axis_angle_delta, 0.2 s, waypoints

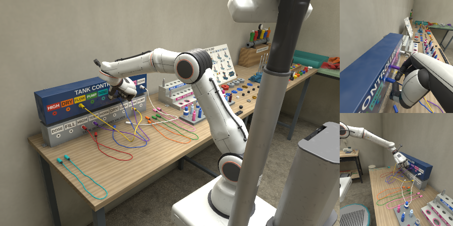R 816 25 164, 51 5 -86, 10 -100 0, 0, tips 25 51 155, 26 81 157, 9 64 91, -14 60 81, -31 59 73. Base. Camera -294 652 746, 66 -60 -46, -65 -76 6

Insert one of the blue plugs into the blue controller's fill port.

position: 0.0 0.0 0.0; gripper: 0.4; thumb: 0.1 -0.2 0.0; index: 0.0 0.3 0.0; middle: 0.0 -0.1 0.0; ring: 0.0 0.0 0.0; little: 0.1 -0.1 0.0
base: 0.0 0.0 0.0
